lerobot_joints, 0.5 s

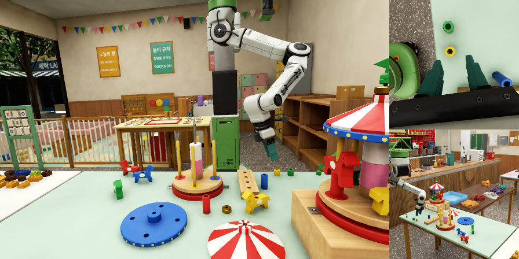R joints -75 70 127 100 -47 -74 37, 623 190 94, -4 31 -95, 99 13 0, 42. Torso joints 608. Base. Camera 1475 7 382, -97 -15 -20, -15 99 -5
{"j1.pos": -75.2, "j2.pos": 69.5, "j3.pos": 127.0, "j4.pos": 100.4, "j5.pos": -46.7, "j6.pos": -74.3, "j7.pos": 37.4, "grip.pos": 44, "t1.pos": 608.0, "forward.pos": 0.0, "left.pos": 0.0, "turn_left.pos": 0.0}

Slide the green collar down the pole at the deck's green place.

{"j1.pos": -77.8, "j2.pos": 68.8, "j3.pos": 129.8, "j4.pos": 90.7, "j5.pos": -44.5, "j6.pos": -69.3, "j7.pos": 41.5, "grip.pos": 44, "t1.pos": 608.1, "forward.pos": 0.0, "left.pos": 0.0, "turn_left.pos": 0.0}
